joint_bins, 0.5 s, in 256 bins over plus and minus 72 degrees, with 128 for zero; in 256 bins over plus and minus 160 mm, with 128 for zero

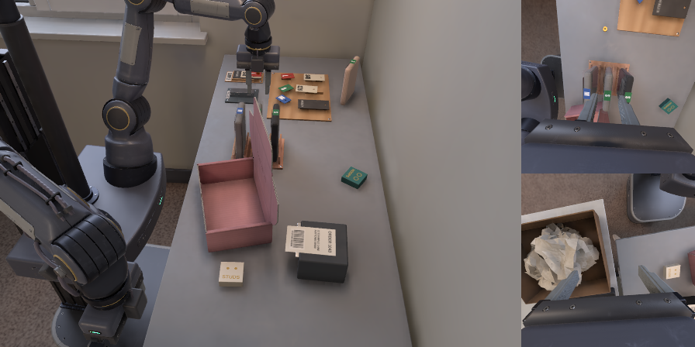R joints 30 1 2 84 -18 85 -28, 342 -464 202, 0 0 -100, 0 100 0, 110. L joints -1 13 9 81 -22 90 -75, 441 259 222, 0 0 -100, 100 9 0, 38. Torso joints 385. Base. Camera 612 -760 876, -11 72 -69, 99 16 0

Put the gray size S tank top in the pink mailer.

128 128 128 128 128 128 128 255 127 130 128 138 127 117 133 88 128 128 128 128
